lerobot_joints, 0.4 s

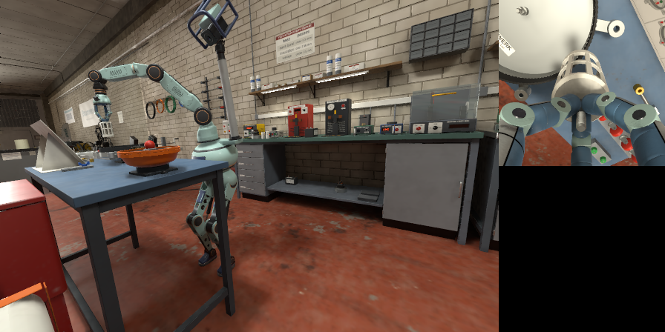R joints 45 31 61 6 81 19, 422 -409 1130, 1 -1 -100, 42 -91 1, 3, tips 0 -10 146, 8 4 146, -8 4 146. Torso joints 272. Base. Camera 892 1106 1008, -77 -61 -18, -61 79 -7
{"j1.pos": 45.1, "j2.pos": 31.4, "j3.pos": 60.9, "j4.pos": 5.7, "j5.pos": 81.4, "j6.pos": 19.3, "grip.pos": 2, "thumb_x.pos": 0.0, "thumb_y.pos": -9.9, "thumb_z.pos": 145.9, "index_x.pos": 7.8, "index_y.pos": 3.8, "index_z.pos": 146.3, "middle_x.pos": -8.3, "middle_y.pos": 4.4, "middle_z.pos": 146.5, "t1.pos": 272.5, "forward.pos": 0.0, "left.pos": 0.0, "turn_left.pos": 0.0}

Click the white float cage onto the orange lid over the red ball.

{"j1.pos": 36.5, "j2.pos": 20.9, "j3.pos": 74.9, "j4.pos": 4.9, "j5.pos": 77.3, "j6.pos": 13.6, "grip.pos": 0, "thumb_x.pos": 0.0, "thumb_y.pos": 0.2, "thumb_z.pos": 140.6, "index_x.pos": -5.3, "index_y.pos": -3.1, "index_z.pos": 138.3, "middle_x.pos": 5.9, "middle_y.pos": -3.3, "middle_z.pos": 137.3, "t1.pos": 272.5, "forward.pos": -0.1, "left.pos": 0.1, "turn_left.pos": 0.0}
